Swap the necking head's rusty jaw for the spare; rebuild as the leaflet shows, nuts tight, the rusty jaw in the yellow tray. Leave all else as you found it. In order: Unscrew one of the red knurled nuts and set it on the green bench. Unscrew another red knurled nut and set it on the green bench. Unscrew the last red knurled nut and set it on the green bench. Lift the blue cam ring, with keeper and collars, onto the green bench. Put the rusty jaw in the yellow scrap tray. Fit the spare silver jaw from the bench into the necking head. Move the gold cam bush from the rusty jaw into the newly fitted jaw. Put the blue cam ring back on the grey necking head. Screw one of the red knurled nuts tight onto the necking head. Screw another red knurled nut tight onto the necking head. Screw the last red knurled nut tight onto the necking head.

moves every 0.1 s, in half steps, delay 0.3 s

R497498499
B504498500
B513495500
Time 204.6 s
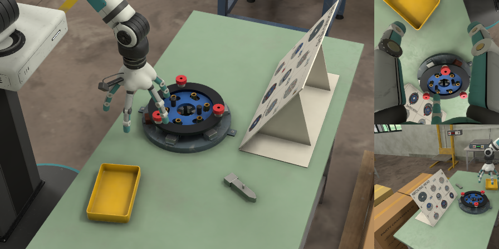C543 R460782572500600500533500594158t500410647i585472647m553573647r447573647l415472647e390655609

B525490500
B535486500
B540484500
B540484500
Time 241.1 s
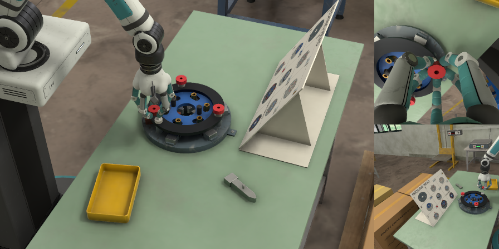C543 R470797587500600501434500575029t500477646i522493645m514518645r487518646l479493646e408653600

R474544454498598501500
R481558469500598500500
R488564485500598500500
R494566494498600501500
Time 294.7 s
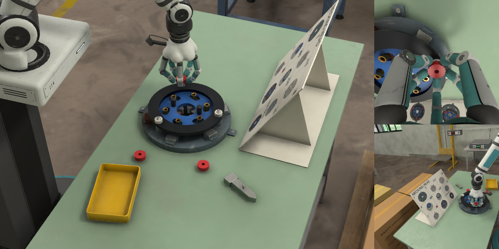C543 R489805632500600500596500528034t500475645i523492645m514520645r486520645l477492645e427663618

R497498499500602500500r500498499
R497498499500604500500
R497498499500604500500
R497498499499602498500
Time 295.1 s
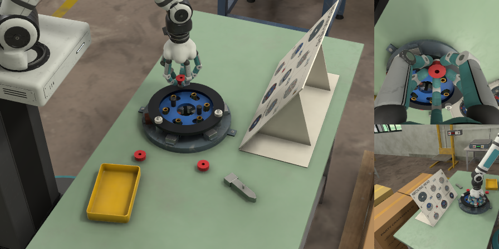C543 R489805632500600500582500443034t500475645i523492645m515520645r486520646l477492645e427663618

R497498499499604498500r501500500
R497498499502604499500
R497498499502602499500r500501500
R497498499500602500500
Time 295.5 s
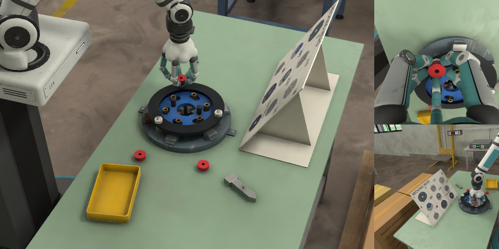C543 R489805632500600499517499401033t500475645i524492645m515520645r485519645l477492645e427663618

R497498499500604500500
R497498499500604500500
R497498499500576500500
R497498499500532500500
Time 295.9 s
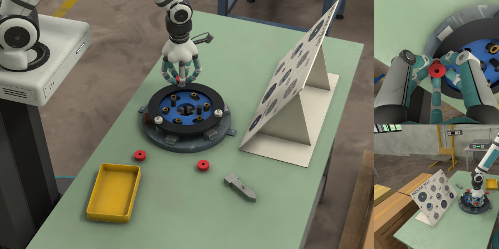C543 R489805632500600500450500414034t500475645i524492645m515520645r486519645l477492645e427663618

hold
R497498499499500498500
hold
R497498499500500500500t500497502i503500502m502503502r498503502l497500502
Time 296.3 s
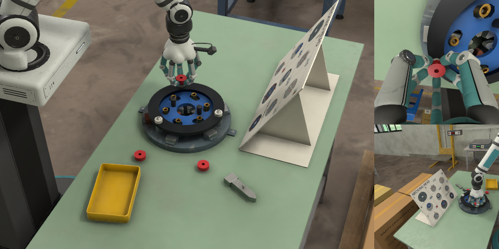C543 R489805632500600500408500461034t500475645i524492645m515520645r486519645l477492645e427663618

Rt500501501i500501501m500500501r500500501l501501501
R497498499500498500500t500505501i496502501m497497501r503497501l504502501
R497496499500470500500t500505500i491503500m495493500r504495500
R497498499500428500500t500501500i496501500m498496500r502497500l505502500
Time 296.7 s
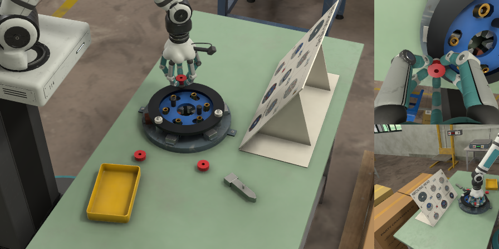C543 R489805632500600500408500461035t500474646i524492645m515521645r485520645l476492646e427663618

R497498499500404500500t500499499i501499499m499498500r499500500l500500499
R497498499500400500500t500506497i493502496m497496497r503495497l507502496
R498500501500398500500t500511495i487504493m494491494r507491494l513504493
R498498501500398500500t500513495i482505492m491488492r509487492l516506492
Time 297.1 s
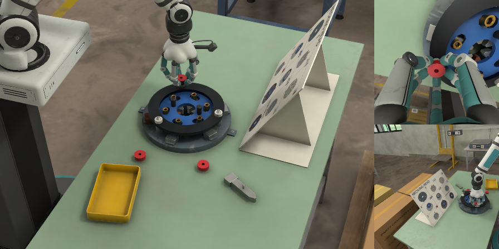C543 R489805631500600500421500438030t500476647i522493648m513518647r487518647l478493648e427663618

R497498499500398500500m492487492
R497498499500398500500
R497498499500398500500
R497498499500398500500m492486492l515504492
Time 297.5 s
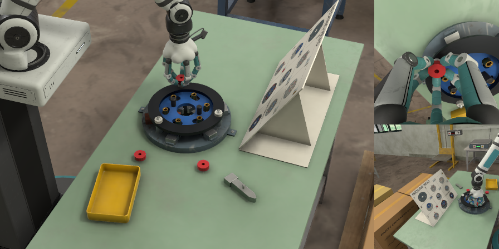C543 R489805632500600499487499401028t500478646i522494646m512518646r487517646l479493646e427663618

R496498499500398500500
R496498499500398500500
R496498499501398502500
R496498499500396500500
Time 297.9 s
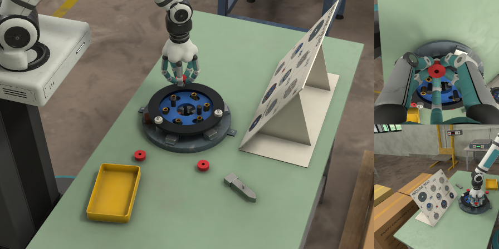C543 R489805631500600500561499421028t500478646i522494647m512518646r487517646l479494646e427663618

R496498499500396500500
R496498499500398500500
R496498499500398500500
R496498499498398501500
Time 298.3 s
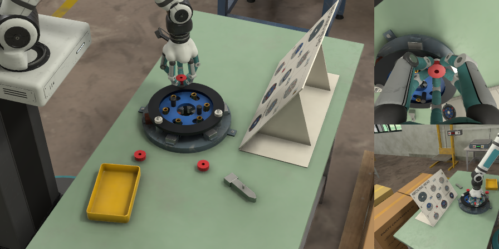C543 R489805631500600500599500488028t500478646i521494647m512519646r487517646l479494646e426663618

R496498499498398501500
R496498499500398500500m493485492r510488493
R496498499500398500500
R496498499500398500500
